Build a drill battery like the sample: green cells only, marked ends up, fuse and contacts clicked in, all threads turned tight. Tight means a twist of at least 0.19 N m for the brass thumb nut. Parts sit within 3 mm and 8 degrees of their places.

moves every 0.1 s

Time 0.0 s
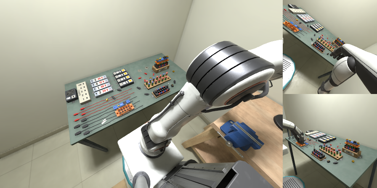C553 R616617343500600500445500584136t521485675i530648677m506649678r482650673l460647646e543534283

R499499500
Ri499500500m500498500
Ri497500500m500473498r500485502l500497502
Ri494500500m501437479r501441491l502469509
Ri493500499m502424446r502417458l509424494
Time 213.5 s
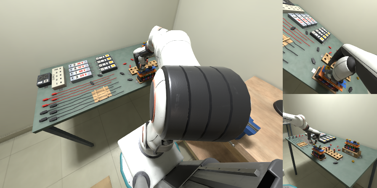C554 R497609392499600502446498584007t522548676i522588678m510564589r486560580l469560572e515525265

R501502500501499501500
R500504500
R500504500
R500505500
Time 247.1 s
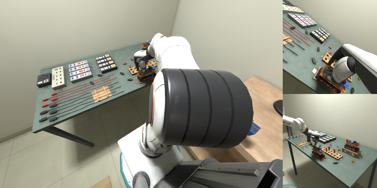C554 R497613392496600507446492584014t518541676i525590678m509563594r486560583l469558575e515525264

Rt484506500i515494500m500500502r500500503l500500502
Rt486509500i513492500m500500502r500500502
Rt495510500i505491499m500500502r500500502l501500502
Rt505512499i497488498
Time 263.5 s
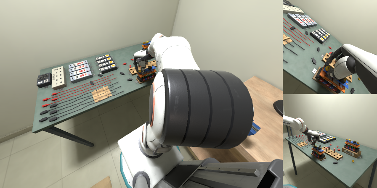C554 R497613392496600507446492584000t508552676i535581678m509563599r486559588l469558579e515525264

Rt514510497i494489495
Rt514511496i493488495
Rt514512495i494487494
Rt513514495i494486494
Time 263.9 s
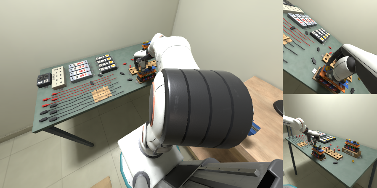C554 R497613392496600507446492584006t516547676i527585678m509563599r486559588l469558579e515525264

Rt512515495
hold
Rt502497500i499502500
Rt500494500i500505500
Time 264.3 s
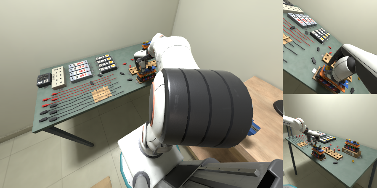C554 R497613392496600507446492584008t522546676i522587678m509563599r486559588l469558579e515525264

Rt498495500i502504500
Rt492498500i507501500
Rt486504500i513496500
Rt484508500i514492500
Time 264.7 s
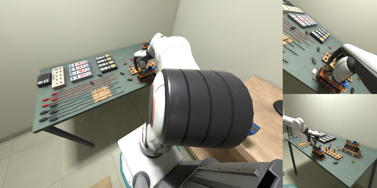C554 R497613392496600507446492584011t510543676i534588678m509563599r486559588l469558579e515525264

Rt489509500i509492500
Rt499510499i501491498
Rt508513498i495487496
Rt512514498i493485496
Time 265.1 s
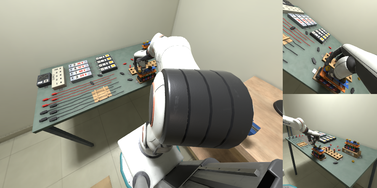C554 R497613392496600507446492584000t506554676i538579677m509563599r486559588l469558579e515525264

Rt513508499i495489497
Ri495490496
Rt513508498i494490495
Rt513509497i493489495
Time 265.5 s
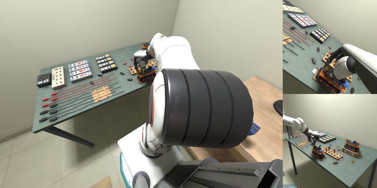C554 R497613392496600507446492584000t509551676i534582678m509563599r486559588l469558579e515525264

Rt514510497i493488495
Rt515512496i494487495
Ri495486494
Rt513515495i496485494
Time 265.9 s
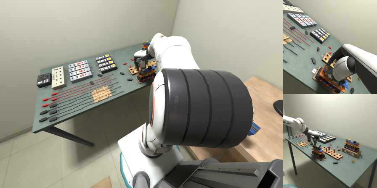C554 R497613392496600507446492584007t518547677i526586678m509563599r486559588l469558579e515525264

hold
Rt502498499i497501499
Rt500495500i499504500
Rt499495500i500504500
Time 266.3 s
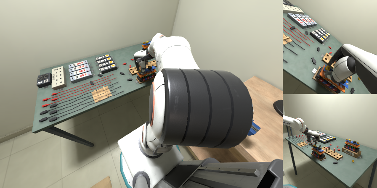C554 R497613392496600507446492584010t522544676i522588678m509563599r486559588l469558579e515525264

Rt495497500i505502500
Rt488501500i511499500
Rt484506500i515494500
Rt486509500i513492500
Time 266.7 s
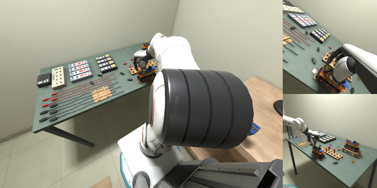C554 R497613392496600507446492584009t507545677i537586678m509563599r486559588l469558579e515525264

Rt495510499i505491499
Rt505512499i497488498
Rt512514498i493485496
Rt513509499i493489496
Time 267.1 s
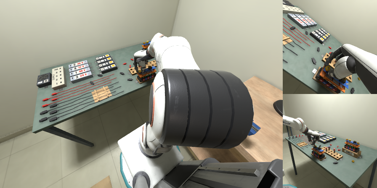C554 R497613392496600507446492584000t506554676i538579678m509563599r486559588l469558579e515525264

Rt513508499
Rt513508498i494490495
Rt512510497i494489495
Rt513511497i494488495
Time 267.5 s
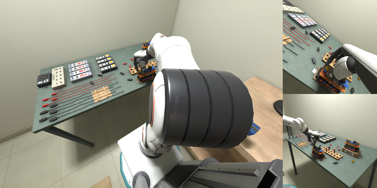C554 R497613392496600507446492584001t511550677i534582678m509563599r486559588l469558579e515525264

Rt513512496i494487495
Rt513513495i494486494
Rt512514495i495485494
Rt511515495i497485495
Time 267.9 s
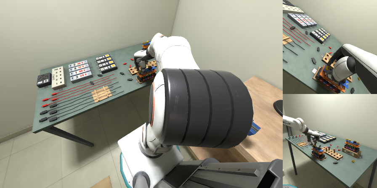C554 R497613392496600507446492584007t519546676i524586678m509563599r486559588l469558579e515525264

Rt504499500i497500500
Rt502496500i498503500
Rt501495499i499504499
Rt498496499i503503499
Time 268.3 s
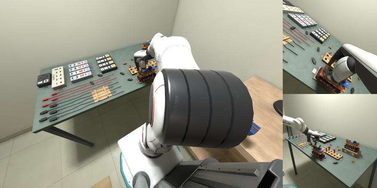C554 R497613392496600507446492584013t521542676i522589678m509563599r486559588l469558579e515525264

Rt491500500i509501500
Rt485505500i514496500
Rt484509500i514492500
Rt491509500i508492500
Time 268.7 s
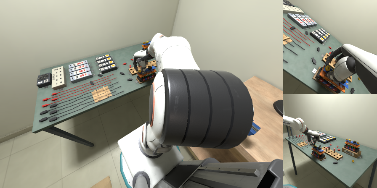C554 R497613392496600507446492584005t504547676i539584678m509563599r486559588l469558579e515525264

Rt501510500i500490499
Rt510513498i494486496
Rt512514498i493485495
Rt513508499i494489496
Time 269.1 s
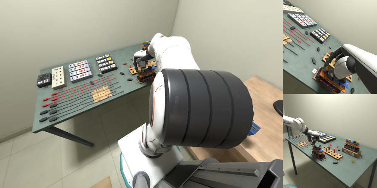C554 R497613392496600507446492584000t506554676i537579678m509563599r486559588l469558579e515525264

Ri494490496
Rt514508498i494490495
Rt513509497i493489495
Rt514510496i493488495
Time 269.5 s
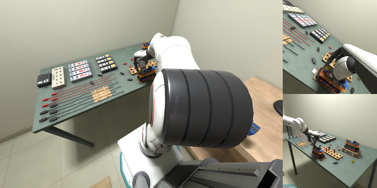C554 R497613392496600507446492584002t511550676i532583678m509563599r486559588l469558579e515525264

Rt514512496i493487495
Rt514513495i495486494
Rt513515495i496486494
R501499500500501500500i498485495
